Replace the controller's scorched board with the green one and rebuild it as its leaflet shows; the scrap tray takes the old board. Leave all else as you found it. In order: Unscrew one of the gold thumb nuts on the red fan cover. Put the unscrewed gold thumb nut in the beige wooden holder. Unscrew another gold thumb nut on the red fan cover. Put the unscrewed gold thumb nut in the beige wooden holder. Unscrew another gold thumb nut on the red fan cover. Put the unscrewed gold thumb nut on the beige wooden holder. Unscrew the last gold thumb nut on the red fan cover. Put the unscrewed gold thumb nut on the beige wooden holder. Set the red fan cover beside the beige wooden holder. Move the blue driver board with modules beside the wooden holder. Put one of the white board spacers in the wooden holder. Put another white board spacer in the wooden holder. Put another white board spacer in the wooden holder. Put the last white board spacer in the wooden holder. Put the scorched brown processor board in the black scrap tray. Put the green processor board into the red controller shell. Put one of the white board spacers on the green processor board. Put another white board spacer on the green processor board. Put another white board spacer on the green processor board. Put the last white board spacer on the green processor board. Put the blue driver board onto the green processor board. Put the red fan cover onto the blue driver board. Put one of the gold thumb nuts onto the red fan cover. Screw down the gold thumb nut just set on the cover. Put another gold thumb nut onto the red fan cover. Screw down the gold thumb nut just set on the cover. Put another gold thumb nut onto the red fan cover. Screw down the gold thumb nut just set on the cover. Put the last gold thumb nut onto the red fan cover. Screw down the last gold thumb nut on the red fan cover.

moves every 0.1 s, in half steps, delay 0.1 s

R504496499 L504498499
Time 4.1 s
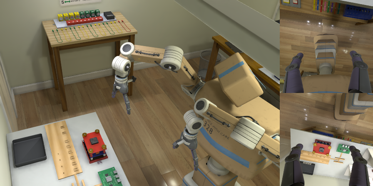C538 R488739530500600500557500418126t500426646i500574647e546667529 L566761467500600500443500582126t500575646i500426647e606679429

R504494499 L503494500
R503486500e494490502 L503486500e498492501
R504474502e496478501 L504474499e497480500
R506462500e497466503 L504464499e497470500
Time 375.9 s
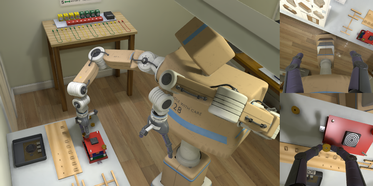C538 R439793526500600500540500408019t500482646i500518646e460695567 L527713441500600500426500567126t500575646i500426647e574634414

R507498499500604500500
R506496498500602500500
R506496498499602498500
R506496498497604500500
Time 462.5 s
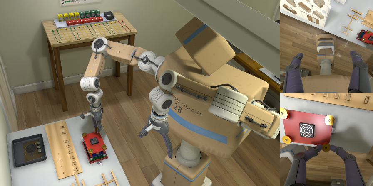C538 R455789534501600500450500587019t500481646i500516646e463685575 L527713441500600500426500567126t500575646i500426647e574634414

R503508500
R503506500
R503506500
R503508500
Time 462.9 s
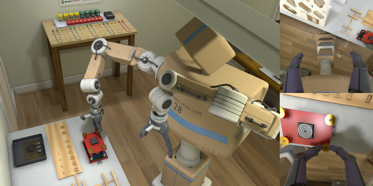C538 R455792534501600500450500587019t500481646i500516646e463687575 L527713441500600500426500567126t500575646i500426647e574634414

R503508500
R503504500
R503496500
hold
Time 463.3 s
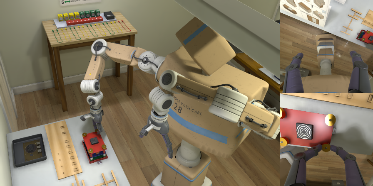C538 R455793534500600500450500587019t500481646i500516646e463687574 L527713441500600500426500567126t500575646i500426647e574634414

hold
hold
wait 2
R504496502500544500500
R504496502500590500500
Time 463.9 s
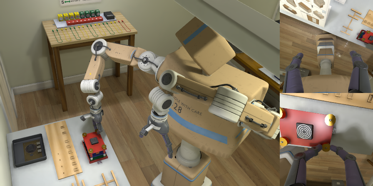C538 R455793534500600500462500593019t500481646i500516646e463687575 L527713441500600500426500567126t500575646i500426647e574634414

R503498500500606500500
R503498500500608500500
R503498500500606500500
R503498500500608500500
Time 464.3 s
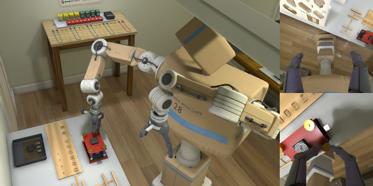C538 R455793534501600499541500591019t500481646i500516646e463687575 L527713441500600500426500567126t500575646i500426647e574634414

R503498500501608502500
R503498500501606502500
R503498500500606500500
R501498502500608500500
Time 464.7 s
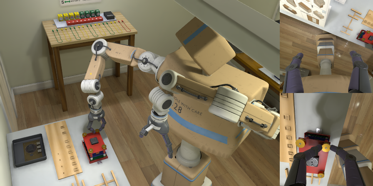C538 R455793534500600499595500532019t500481646i500516646e463687575 L527713441500600500426500567126t500575646i500426647e574634414

R501498502500606500500
R503498503500604500500
R503498503501606502500
R503498503501608502500
